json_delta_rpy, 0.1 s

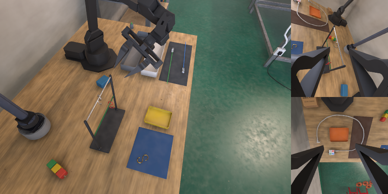R 301 -466 1081, -4 5 -100, -11 99 6, 66. L 334 152 1044, -50 -72 -47, -83 26 49, 40. Camera 479 -181 1393, -12 59 -80, 97 25 4

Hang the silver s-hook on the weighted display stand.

{"left": {"position": {"x": 0.9, "y": 2.1, "z": 5.8}, "rotation": {"roll": 0.1, "pitch": -0.2, "yaw": -0.2}}}
